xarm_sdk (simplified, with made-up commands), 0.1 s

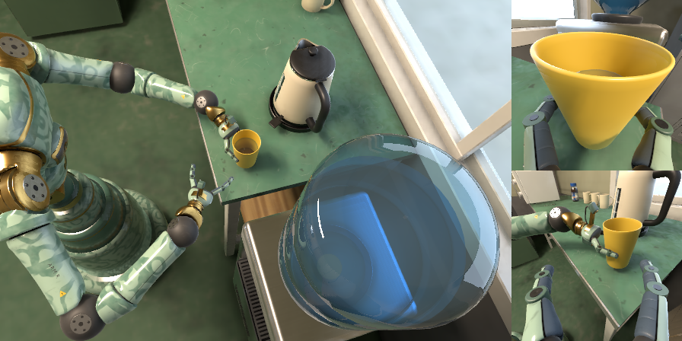R 434 -162 979, 56 79 -26, 82 -57 3, 83, tips 0 -50 96, 0 49 97. L 542 -100 928, 42 -88 -21, -90 -43 -1, 59, tips 0 36 96, 0 -34 97. Camera 370 -518 1820, 18 37 -91, 96 -28 8
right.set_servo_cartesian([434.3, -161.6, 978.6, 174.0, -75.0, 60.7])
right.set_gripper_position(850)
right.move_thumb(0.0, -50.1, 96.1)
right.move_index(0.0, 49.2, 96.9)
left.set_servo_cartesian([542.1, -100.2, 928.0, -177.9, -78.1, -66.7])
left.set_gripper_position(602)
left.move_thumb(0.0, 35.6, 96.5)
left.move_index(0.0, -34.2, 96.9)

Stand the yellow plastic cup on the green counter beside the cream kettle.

right.set_servo_cartesian([434.4, -161.6, 978.6, 174.0, -75.0, 60.7])
right.set_gripper_position(845)
right.move_thumb(0.0, -49.9, 96.6)
right.move_index(0.0, 49.1, 96.9)
left.set_servo_cartesian([547.9, -100.5, 918.1, -177.9, -77.7, -64.6])
left.set_gripper_position(448)
left.move_thumb(0.0, 23.3, 95.9)
left.move_index(0.0, -14.5, 94.9)
